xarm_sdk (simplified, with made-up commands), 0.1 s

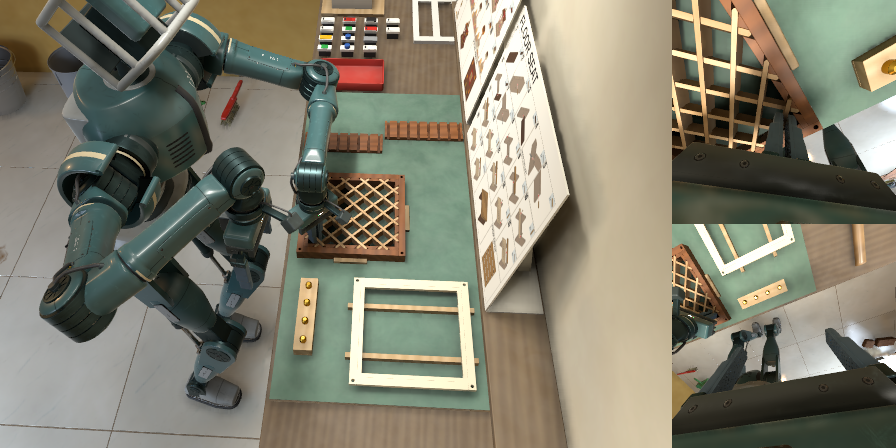R 360 -298 1188, 0 0 -100, 0 -100 0, 110. L 392 -31 902, -1 2 -100, -60 -80 0, 5. Base. Camera 638 -868 2057, -14 60 -79, 98 20 -2
right.set_servo_cartesian([360.3, -297.7, 1187.7, -180.0, 0.0, -0.1])
right.set_gripper_position(850)
left.set_servo_cartesian([391.9, -31.0, 901.6, -179.8, 1.2, -37.0])
left.set_gripper_position(39)
base.move(0.0, 0.0, 0.0)

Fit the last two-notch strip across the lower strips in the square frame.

left.set_servo_cartesian([391.9, -30.9, 901.8, -179.8, 1.2, -37.0])
left.set_gripper_position(155)
base.move(0.0, 0.2, 0.0)
